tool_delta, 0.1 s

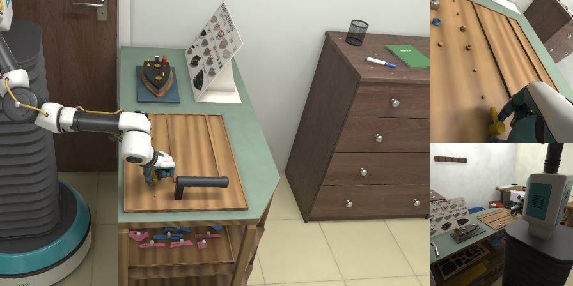R -59 953 1012, 0 100 0, 60 0 80, 12, tips 15 28 124, 15 66 126, 7 44 75, -10 40 66, -22 39 60. Base. Camera 979, 8 61 79, 99 -13 0

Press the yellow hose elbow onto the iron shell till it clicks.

R500500500500500500492t500505500i501494500m500500499r500500500l500500500 B500500500
